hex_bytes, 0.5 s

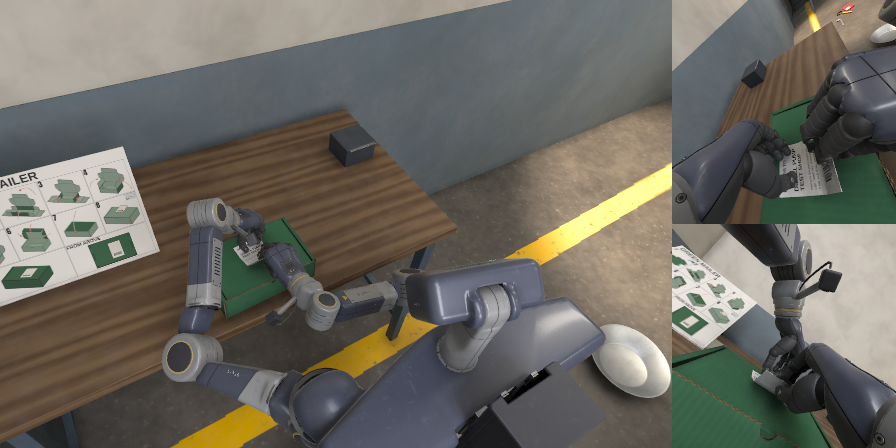R -94 975 715, -45 67 60, -40 -74 54, 0, tips 15 42 123, 21 51 124, 6 52 125, -12 45 119, -27 50 109. L -133 990 773, 0 100 1, -56 1 -83, 24, tips 15 -27 125, 21 -66 126, 4 -66 125, -13 -67 121, -28 -69 109. Base. Camera 1085, 7 75 65, 100 -9 0

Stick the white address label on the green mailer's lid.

800800800800800800F8B7EF6768AC8129508988058E486C80084480080183B800800800800800800800BFF8008008008008008008007F17FC800800800800800800800800800
